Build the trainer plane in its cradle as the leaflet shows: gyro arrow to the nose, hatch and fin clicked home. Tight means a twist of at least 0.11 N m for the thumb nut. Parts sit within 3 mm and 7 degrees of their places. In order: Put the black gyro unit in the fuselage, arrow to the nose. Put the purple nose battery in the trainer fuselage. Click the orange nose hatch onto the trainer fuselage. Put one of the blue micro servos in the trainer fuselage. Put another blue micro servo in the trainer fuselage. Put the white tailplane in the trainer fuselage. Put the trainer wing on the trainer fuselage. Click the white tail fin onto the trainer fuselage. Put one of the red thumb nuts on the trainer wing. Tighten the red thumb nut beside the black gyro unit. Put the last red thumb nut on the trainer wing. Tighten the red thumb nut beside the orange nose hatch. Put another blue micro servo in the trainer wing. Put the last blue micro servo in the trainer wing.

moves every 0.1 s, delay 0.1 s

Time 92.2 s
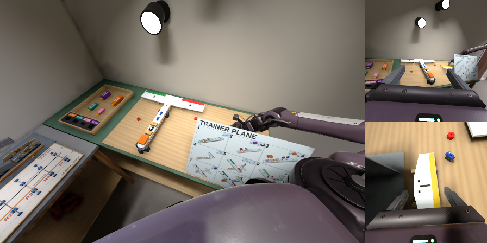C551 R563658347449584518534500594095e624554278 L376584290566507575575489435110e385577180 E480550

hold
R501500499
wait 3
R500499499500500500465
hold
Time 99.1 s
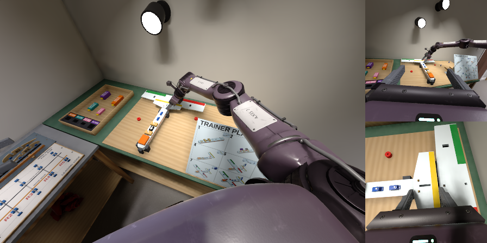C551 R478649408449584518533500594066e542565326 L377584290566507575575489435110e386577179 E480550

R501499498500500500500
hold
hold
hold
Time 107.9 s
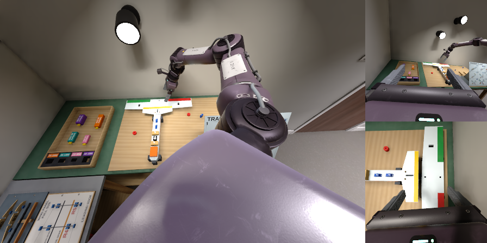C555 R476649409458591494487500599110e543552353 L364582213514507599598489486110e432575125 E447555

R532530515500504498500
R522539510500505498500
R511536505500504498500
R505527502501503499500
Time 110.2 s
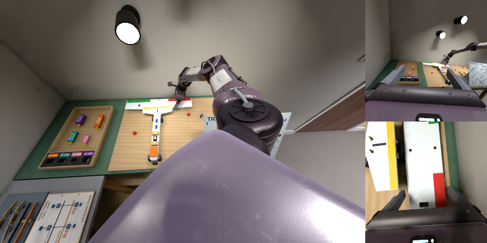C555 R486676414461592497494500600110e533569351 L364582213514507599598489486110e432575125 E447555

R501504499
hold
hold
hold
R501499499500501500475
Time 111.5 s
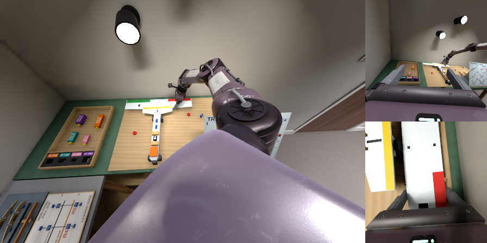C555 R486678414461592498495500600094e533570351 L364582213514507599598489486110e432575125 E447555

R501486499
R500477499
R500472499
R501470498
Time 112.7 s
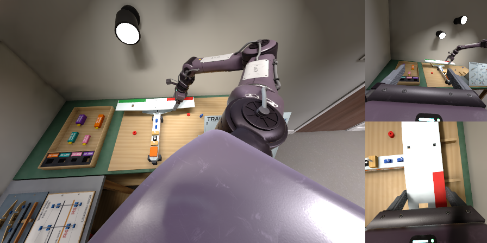C555 R487651385461592499494499600094e568553345 L364582214514507599598489486110e431575126 E447555

R502498446
R503498446
R504498446
R504498445e518503485
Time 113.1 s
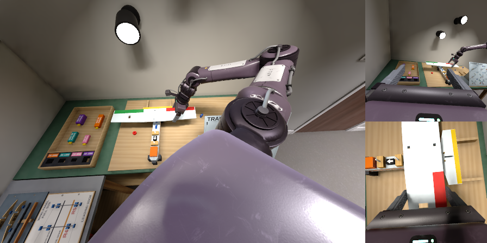C555 R488651361462592498494499600094e578553338 L363582214514507599598489486110e431575126 E447555

R503498446e515505486
R502501451
R502506459
R503512471
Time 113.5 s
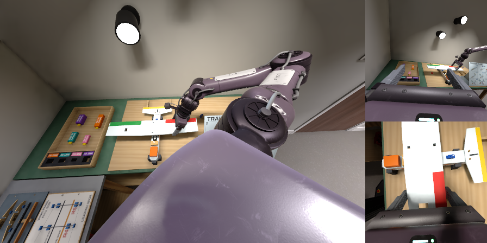C555 R489651342461592498494499600094e583555334 L363582214514507599598489486110e431575126 E447555

R502514485
R501512495
R501508499
R501504500e495497505
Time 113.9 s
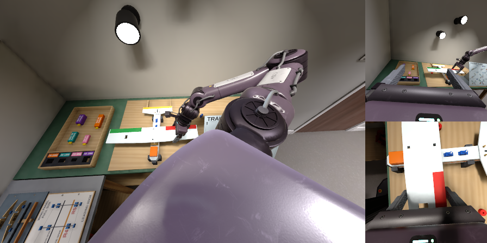C555 R489657336461592498494500600094e581554335 L363582214514507599598489486110e431575126 E447555

R501501500e496497504
R501500500e498498502
hold
hold
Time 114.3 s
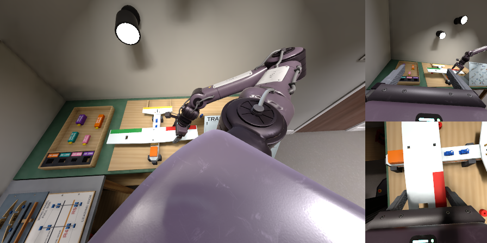C555 R489658336461592498494500600094e580553336 L363583214514507599598489486110e431575126 E447555

hold
hold
hold
R501500500
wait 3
R502500500
hold
R501500500500501501500
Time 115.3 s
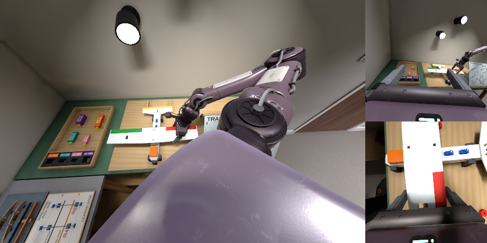C555 R490658336461592498494500600094e581553336 L363583214514507599598489486110e431575126 E447555

hold
R501499500500500500500
hold
hold
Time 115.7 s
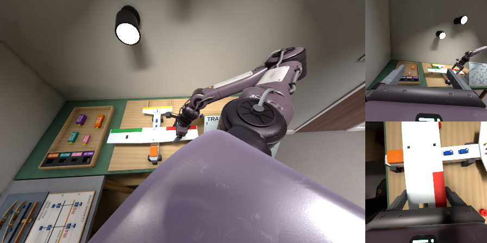C555 R490658336461592498495500600094e581553336 L363583214514507599598489486110e431575126 E447555

R501503499500500500509
R502506498
R502506499
R502504500
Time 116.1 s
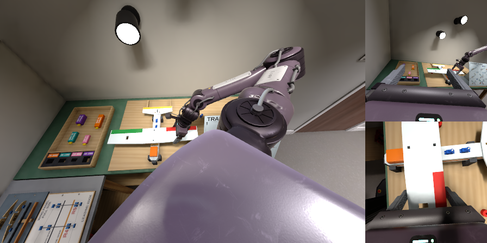C555 R490660336461592498495500600095e580554337 L363583214514507599598489486110e431575126 E447555

R501502500500500500509
R501501500500500500509
R501500500500500500509
R502500500500500500509
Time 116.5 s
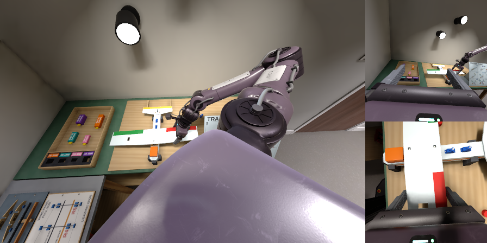C555 R490661336462592498494500600096e579554337 L363583214514507599598489486110e431575126 E447555

hold
R501501499
R500501499500501500509
hold
R500500500
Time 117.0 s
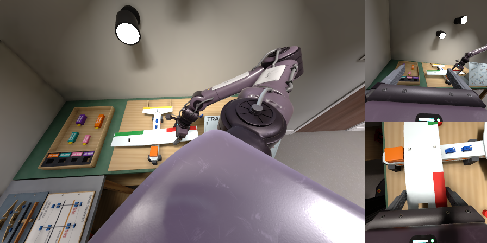C555 R490661336462592498495500600097e579554338 L363583214514507599598489486110e431575126 E447555

hold
R501500500
R502500500
hold
hold
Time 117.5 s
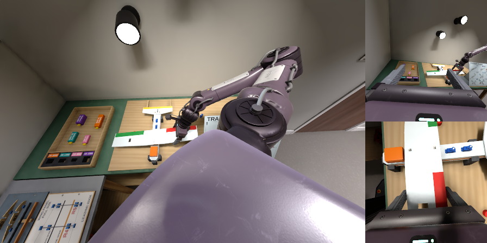C555 R490661336462592498495500600097e579554338 L363583214514507599598489486110e431575126 E447555

R501504500
R501507501500499500500
R501507501
R501506500
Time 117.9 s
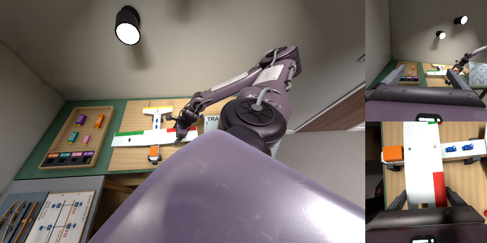C555 R490663336462592498495500600097e578554339 L363583214514507599598489486110e431575126 E447555

R501504499
R501502499
R501501500
hold
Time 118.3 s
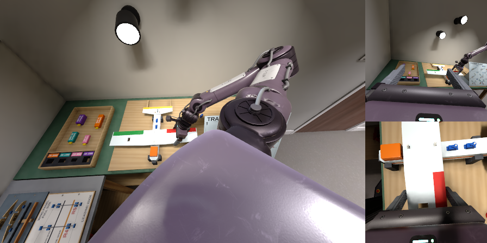C555 R490665336462592498494500600097e576554339 L363583214514507599598489486110e431575126 E447555

hold
R501500499500500500512
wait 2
R501499500
hold
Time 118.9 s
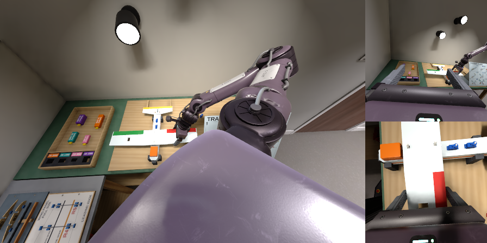C555 R490665336462592498494500600105e576554339 L363583214514507599598489486110e431575126 E447555

hold
R501499500
R501495500
R501491500
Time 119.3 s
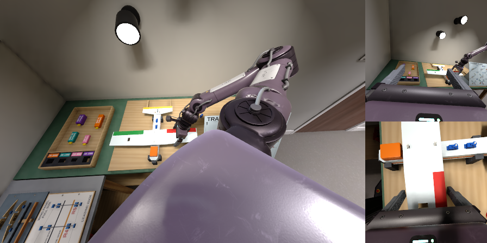C555 R490665336462592498494500600109e577554339 L363583214514507599598489486110e431575126 E447555

R501488500
R501486501500501500500
R503483506500504499500
R506481514500508497500
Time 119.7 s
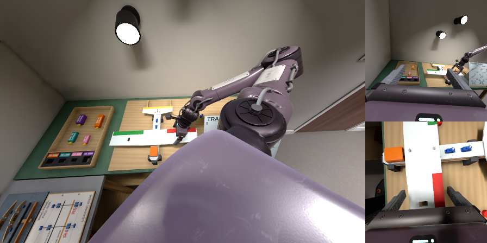C555 R490659336462592498496500600109e580553336 L363583214514507599598489486110e431575126 E447555

R513482527500512495500
R520483537500515494500
R528486541499516494500
R534489540499516495500
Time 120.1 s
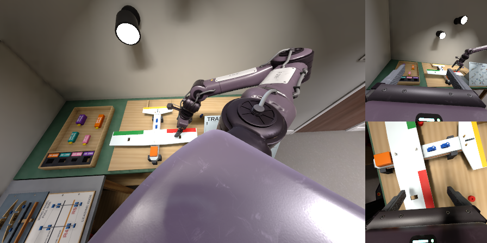C555 R495652347468595504512500599109e584553334 L363583214514507599598489486110e431575126 E447555

R538492536499516495500
R541493532499516495500
R544494529498516495500e511501487
R547495525498516495500
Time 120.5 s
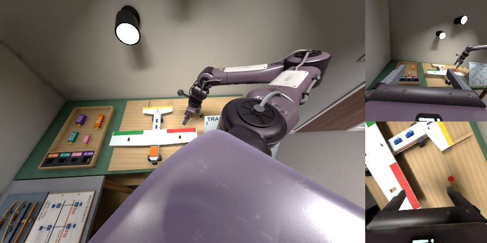C555 R513648365478597509539500592109e590552326 L363582214514507599598489486110e431575126 E447555

R549495521498516495500
R550496518498516496500
R550497514497515496500e510499487
R551497511497515496500e509500487
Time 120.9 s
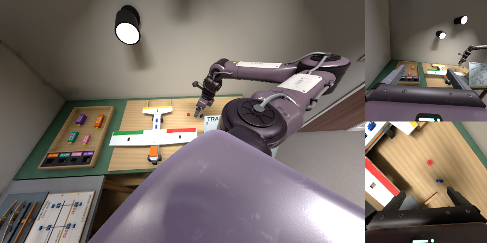C555 R535646374487599510560500580109e595551319 L363582214514507599598489486110e431575126 E447555

R551498509498515497500e510498485
R552498507498515497500e508498486
R553499504498515497500e508497486
R552499502498515498500e506498487
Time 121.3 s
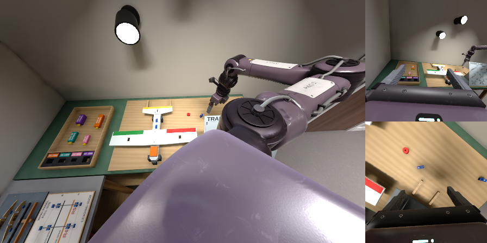C555 R557645378493599508577500564109e599550313 L363582214514507599598489486110e431575126 E447555

R552499499498515498500e505497488
R550500498498514499500e505497489
R541501498498511499500e503500493
R529501497499508499500
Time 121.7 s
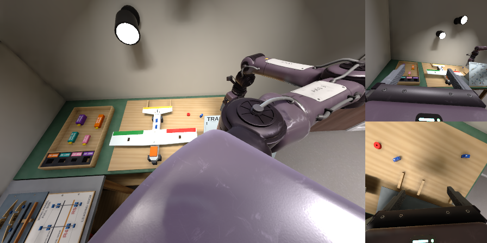C555 R579646378497600506589500546109e601550308 L363583214514507599599489486110e431575126 E447555

R515500498
R504499499500501500500
hold
hold
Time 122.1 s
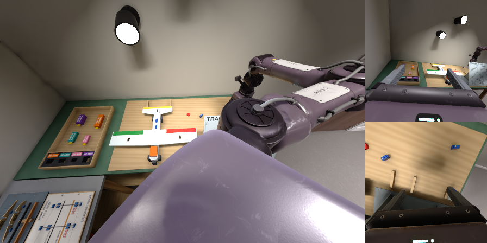C555 R585646377498600505591500541109e601549307 L363582214514507599599489486110e431575126 E447555

hold
R513500496499504499460
R526501493499508499460
R538504490499512500460
